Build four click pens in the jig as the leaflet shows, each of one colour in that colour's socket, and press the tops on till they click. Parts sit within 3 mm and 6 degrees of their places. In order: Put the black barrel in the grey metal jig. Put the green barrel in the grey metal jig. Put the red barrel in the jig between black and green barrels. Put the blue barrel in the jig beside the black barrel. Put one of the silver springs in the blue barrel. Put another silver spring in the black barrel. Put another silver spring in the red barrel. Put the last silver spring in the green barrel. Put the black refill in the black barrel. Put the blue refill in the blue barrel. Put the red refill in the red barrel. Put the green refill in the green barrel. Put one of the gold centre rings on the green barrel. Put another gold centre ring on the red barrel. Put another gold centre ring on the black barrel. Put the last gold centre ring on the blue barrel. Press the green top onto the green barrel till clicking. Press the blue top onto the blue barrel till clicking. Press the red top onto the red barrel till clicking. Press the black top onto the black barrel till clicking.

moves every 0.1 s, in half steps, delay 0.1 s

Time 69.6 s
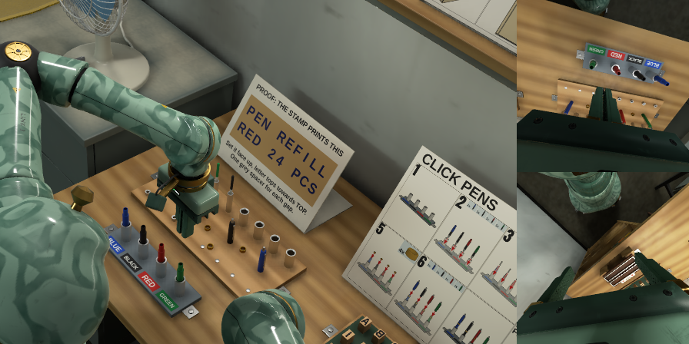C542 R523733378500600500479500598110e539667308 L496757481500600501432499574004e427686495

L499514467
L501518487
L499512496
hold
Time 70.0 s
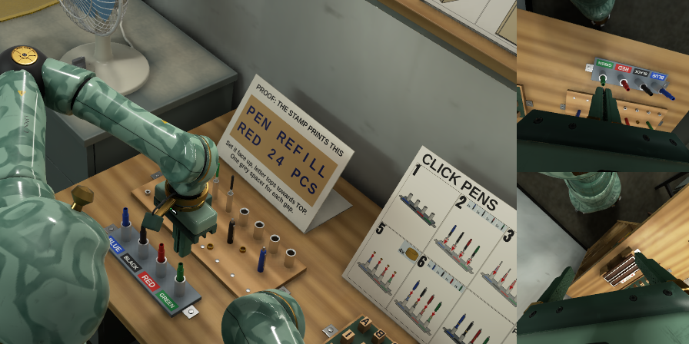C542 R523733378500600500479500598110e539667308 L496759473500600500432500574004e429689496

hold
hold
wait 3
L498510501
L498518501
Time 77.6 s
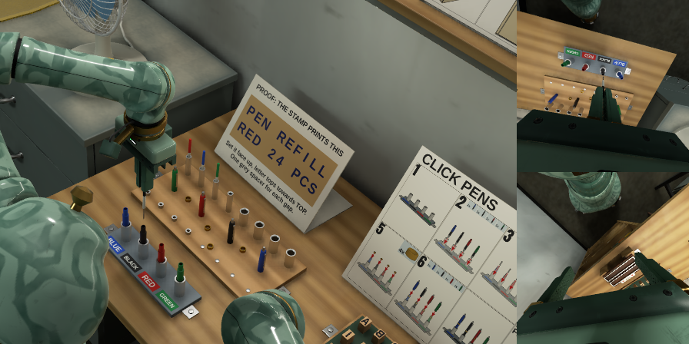C542 R523733377500600500479500598110e539667308 L478742494500600501432500574004e407675483

hold
hold
hold
hold
hold
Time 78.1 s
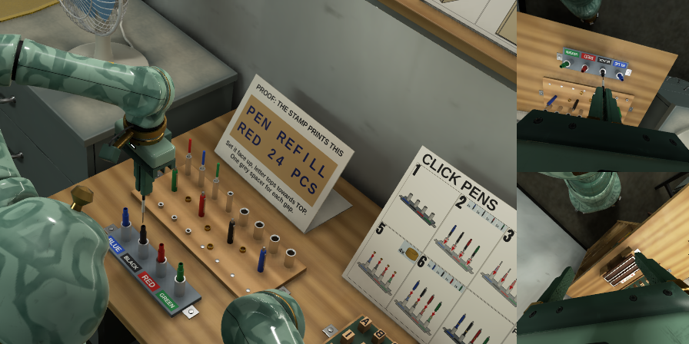C542 R523733378500600500479500598110e539667308 L477744494500600500432500574004e407675483

hold
L499518498
L499536498
L500538500
L500530500
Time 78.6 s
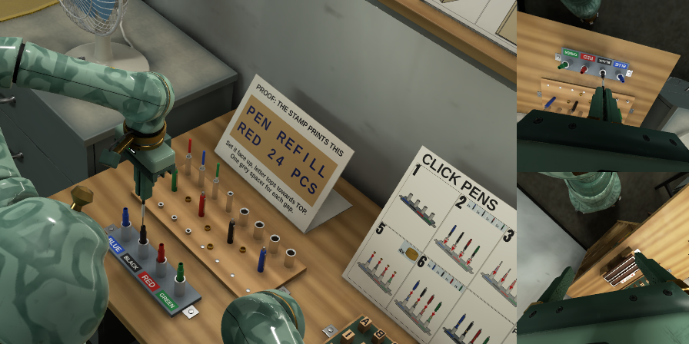C542 R523733377500600500479500598110e539667308 L477748494500600500432500574004e407676484

L499520498
L499512498e501512504
L500508500
L500506500
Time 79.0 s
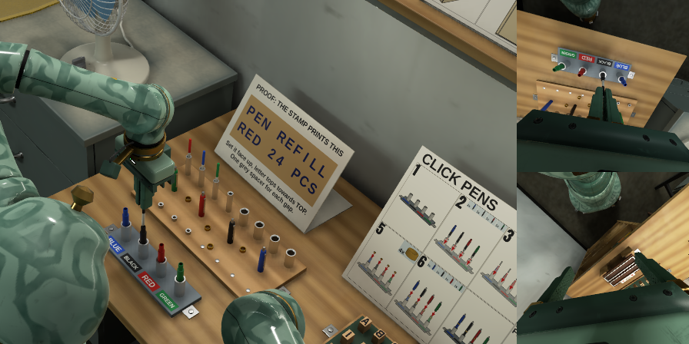C542 R523733377500600500479500598110e539667308 L477753494500600500432500574004e408678485

L499506498
L499506498
hold
hold
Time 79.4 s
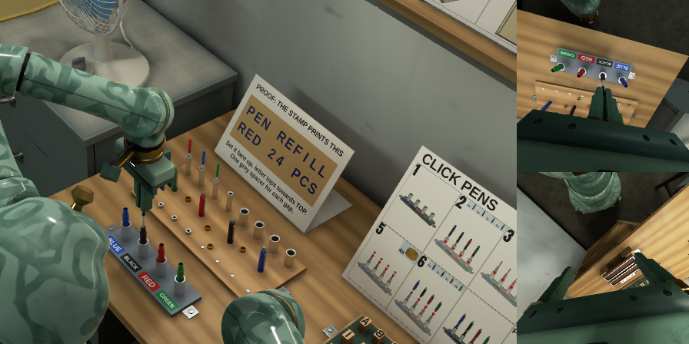C542 R523733378500600500479500598110e539667308 L477754494500600500432500574004e408679486

hold
L500514500
L500530500
L500536500
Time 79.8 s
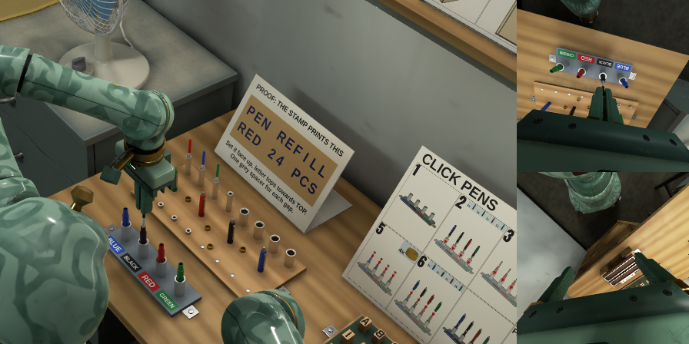C542 R523733377500600500479500598110e539667308 L477757494500600500432500574004e408679486

L500536500
L501530497500500500500
L499524498
L499516498
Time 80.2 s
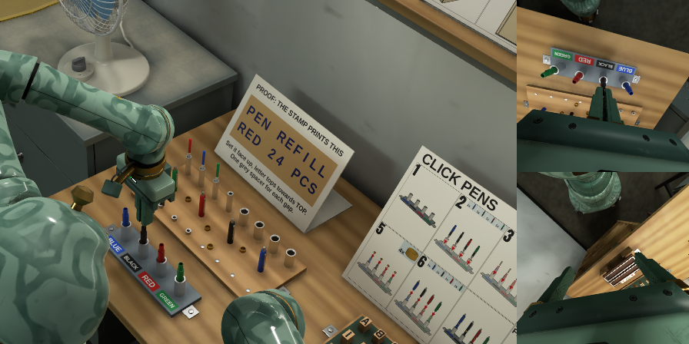C542 R523733378500600500479500598110e539667308 L478764494500600500432500574004e410682488

L500510500500500500518
L500504500
hold
hold
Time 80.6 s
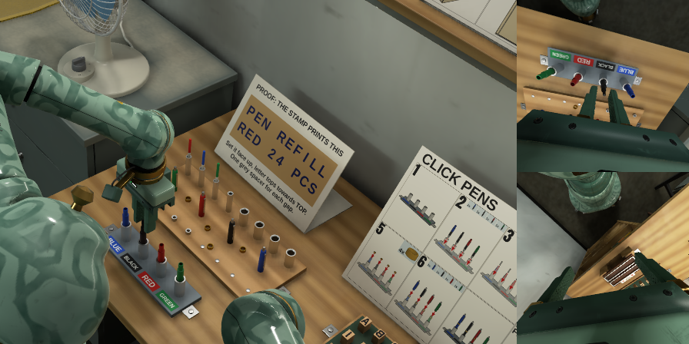C542 R523733378500600500479500598110e539667308 L478766494500600500432500574022e411683489

hold
hold
L500486500
L500470500
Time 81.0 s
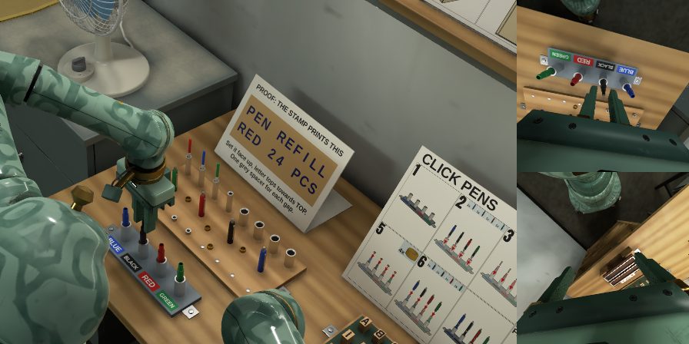C542 R523733378500600500479500598110e539667308 L478766494500600500432500574022e411683489

L504448509e490492492
L511434524e495494496
L523438552e512500507
L537452579e535520522
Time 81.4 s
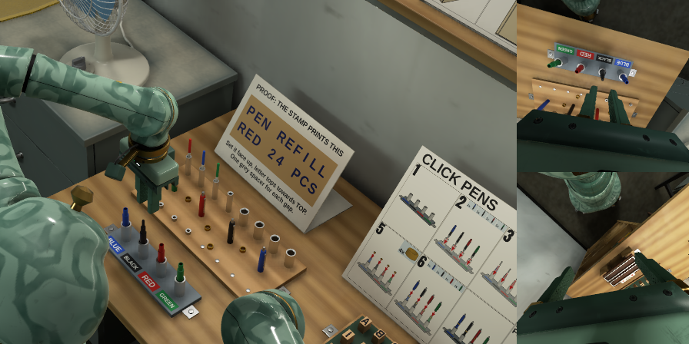C542 R523733377500600500479500598110e539667308 L479754498500600500432500574022e410681487

L546474595
L550490601
L550504604
L549514603
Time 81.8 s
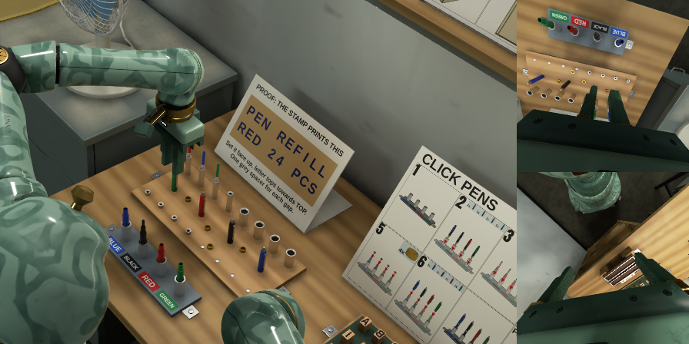C542 R523733378500600500479500598110e539667308 L489749519500600499432501574022e419687493

L549524600
L546532595
L538536576
L527534554
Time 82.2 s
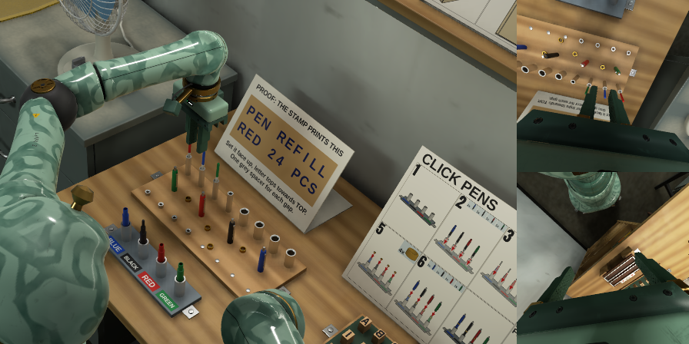C542 R523733378500600500479500598110e539667308 L499755539500600498432501574022e437706499

L513528530
L504522509
L499512503
L498504501
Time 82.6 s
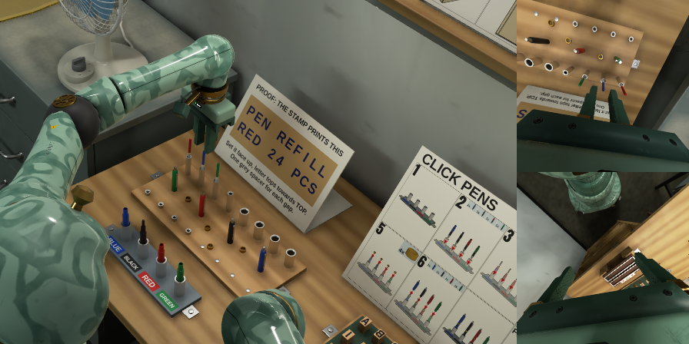C542 R523733378500600500479500598110e539667308 L501760544500600500432500574022e446713498

hold
hold
hold
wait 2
L502514499
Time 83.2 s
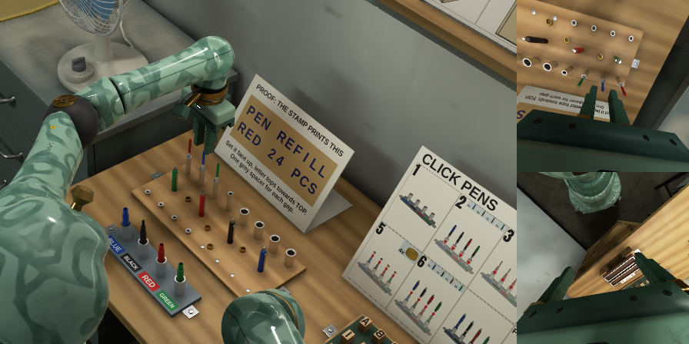C542 R523733378500600500479500598110e539667308 L501761545500600500432500574022e446713498

L502528499
L500530500
L498520501
hold
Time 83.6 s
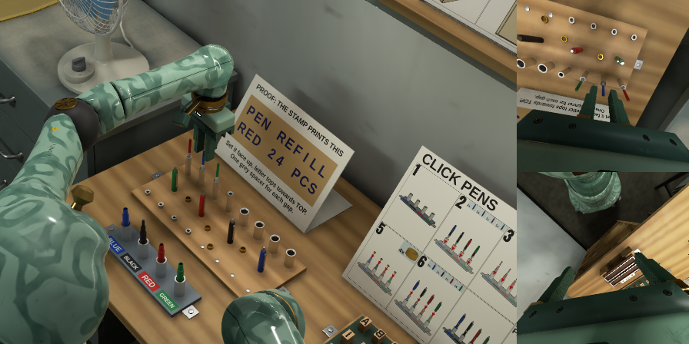C542 R523733378500600500479500598110e539667308 L502766545500600500432500574022e446714498

L499502498
hold
L500500500500500500478
L500498500
hold
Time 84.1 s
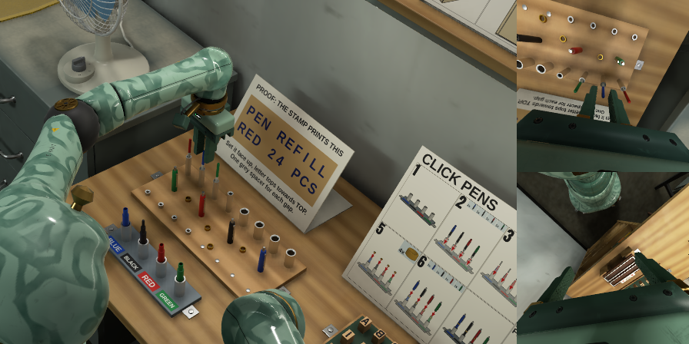C542 R523733378500600500479500598110e539667308 L502767545500600500432500574013e446715498

hold
hold
hold
L499480498
L499458498
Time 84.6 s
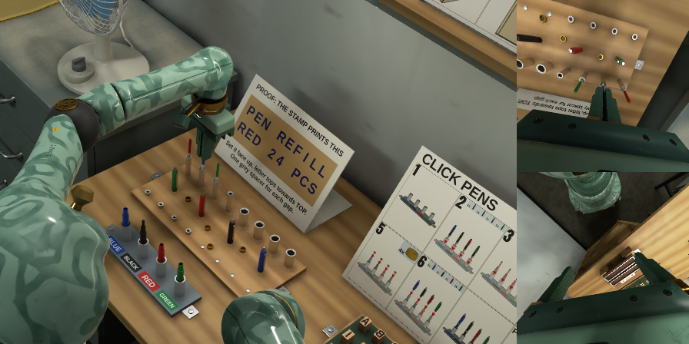C542 R523733378500600500479500598110e539667308 L502767545500600500432500574004e446715498

L500434500
L495420496
L475420474
L454432447
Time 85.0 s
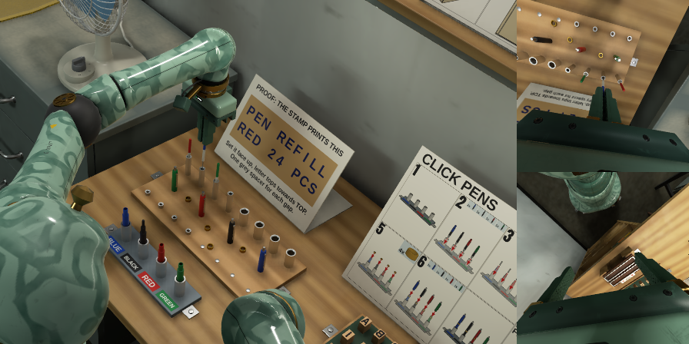C542 R523733378500600500479500598110e539667308 L502756545500600500432500574004e446711498

L435450426
L427464414e389400476
L426476410e395412463
L426484410
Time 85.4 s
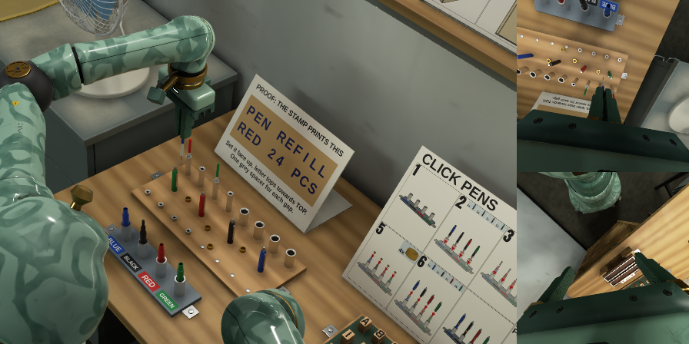C542 R523733378500600500479500598110e539667308 L491743533500600502432499574004e426694496

L424490411
L426496413
L437504427
L454514444
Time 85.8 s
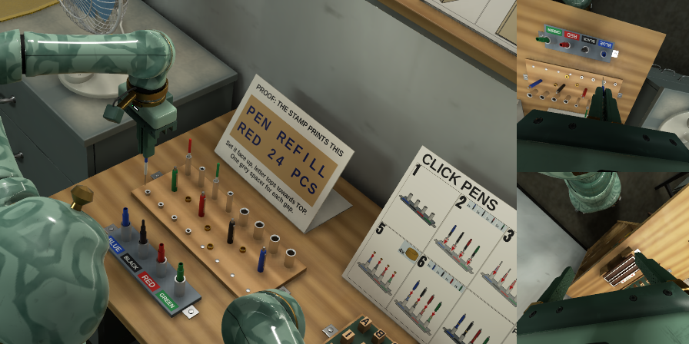C542 R523733378500600500479500598110e539667308 L474740512500600501432499574004e406680485

L477518470e474502484
L490518490
L499512498
hold
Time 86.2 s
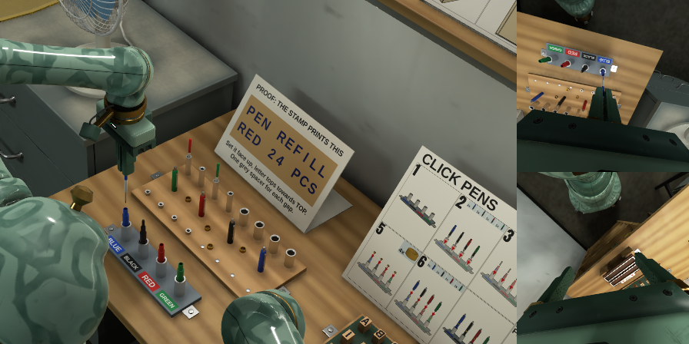C542 R523733377500600500479500598110e539667308 L468743504500600500432500574004e400679481

hold
hold
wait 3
L497520499
L497538499
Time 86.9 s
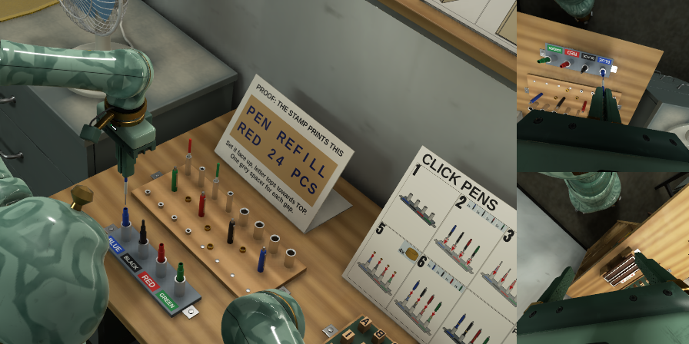C542 R523733378500600500479500598110e539667308 L468744504500600500432500574004e400679481

L499538498
L499528498
L499518498
L500512500
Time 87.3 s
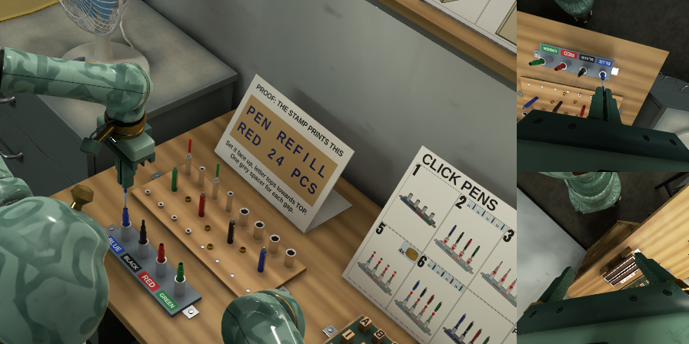C542 R523733378500600500479500598110e539667308 L468751504500600500432500574004e400681482

L500508500
L500506500
L499506498
L499506498
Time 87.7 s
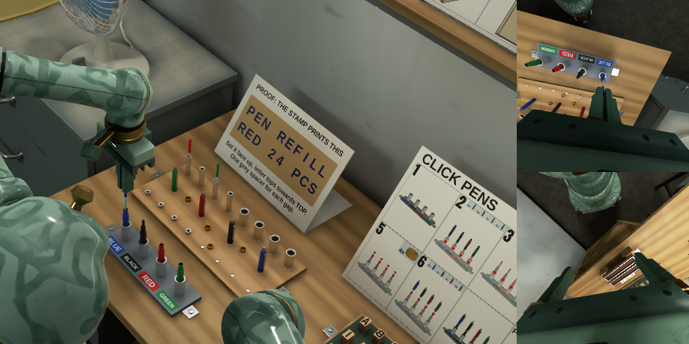C542 R523733378500600500479500598110e539667308 L468754504500600500432500574004e401682482

hold
hold
hold
L500514500
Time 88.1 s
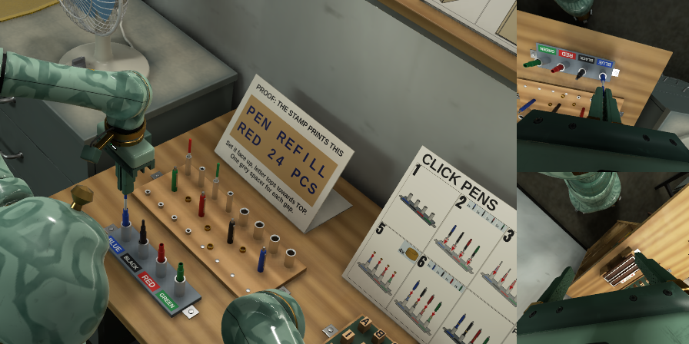C542 R523733378500600500479500598110e539667308 L468755504500600500432500574004e401682482

L501530502e503516508
L501538502
L500536500
L499530498
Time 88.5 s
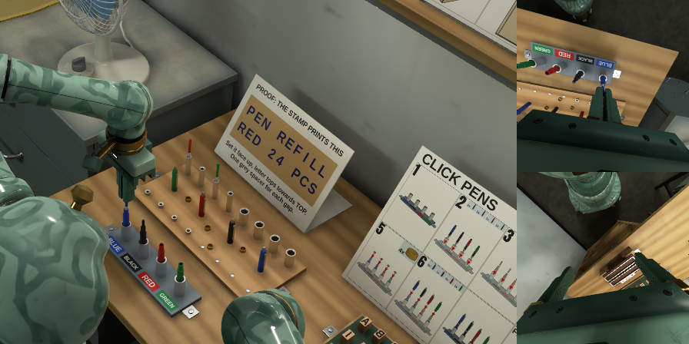C542 R523733378500600500479500598110e539667308 L468760505500600500432500574004e402684484

L499524498
L500516500
L500510500500500500518
hold
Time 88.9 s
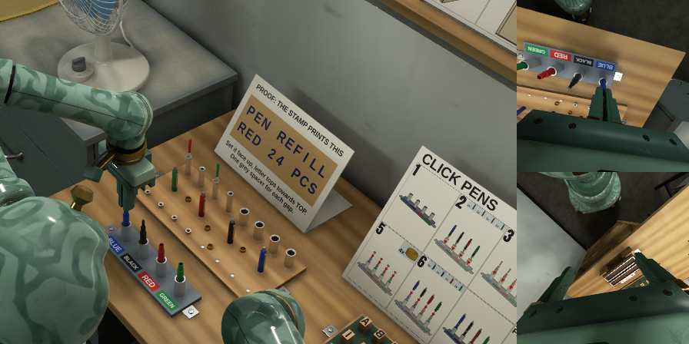C542 R523733378500600500479500598110e539667308 L468766505500600500432500574004e403686485

hold
hold
hold
hold
